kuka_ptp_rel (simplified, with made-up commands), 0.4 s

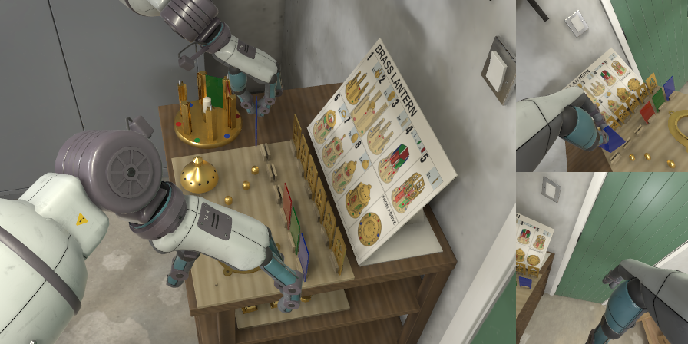R joints 79 97 -54 132 67 -81 64, 492 -488 429, 0 -1 -100, 90 -44 0, 119, tips 21 -14 152, 30 130 154, 6 130 155. L joints 87 39 -85 110 43 -66 56, 700 19 228, 7 1 -100, -93 36 -6, 0, tips 22 -50 153, 30 -68 154, 5 -67 155. Torso joints 543. Base. Camera 382 -878 1109, 22 62 -75, 95 -32 2

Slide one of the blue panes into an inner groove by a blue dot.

R: PTP_REL {A1 -0.08, A2 -0.11, A3 -0.06, A4 -0.03, A5 -0.09, A6 -0.05, A7 0.04}
L: PTP_REL {A1 1.47, A2 12.86, A3 -1.47, A4 4.25, A5 12.38, A6 12.75, A7 -23.59}
